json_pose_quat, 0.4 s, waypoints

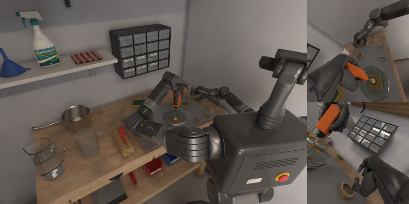R 656 -20 122, 33 59 -74, 37 64 67, 8, tips 18 30 106, 18 63 108, 6 43 74, -10 40 66, -21 39 60. L 513 132 210, 0 0 -100, -77 63 0, 35, tips 16 -22 124, 19 -73 125, 3 -72 125, -13 -71 121, -28 -87 110. Base. Camera -356 409 836, 81 -11 -58, -14 -99 -1
{"right": {"position": [0.656, -0.020, 0.122], "rotation": [0.088, 0.242, 0.901, 0.349], "gripper": 0.008, "thumb": [0.018, 0.030, 0.106], "index": [0.018, 0.063, 0.108], "middle": [0.006, 0.043, 0.074], "ring": [-0.010, 0.040, 0.066], "little": [-0.021, 0.039, 0.060]}, "left": {"position": [0.513, 0.132, 0.210], "rotation": [0.000, 0.429, -0.903, 0.000], "gripper": 0.035, "thumb": [0.016, -0.022, 0.124], "index": [0.019, -0.073, 0.125], "middle": [0.003, -0.072, 0.125], "ring": [-0.013, -0.071, 0.121], "little": [-0.028, -0.087, 0.110]}, "base": [0.000, 0.000, 0.000]}

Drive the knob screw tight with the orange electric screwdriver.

{"right": {"rotation": [0.089, 0.242, 0.901, 0.349], "little": [-0.021, 0.039, 0.059]}, "left": {"position": [0.514, 0.131, 0.210], "rotation": [-0.002, 0.448, -0.894, 0.005], "gripper": 0.021, "thumb": [0.017, -0.065, 0.106], "index": [0.020, -0.045, 0.116], "middle": [0.004, -0.059, 0.121], "ring": [-0.012, -0.064, 0.119], "little": [-0.028, -0.088, 0.110]}}
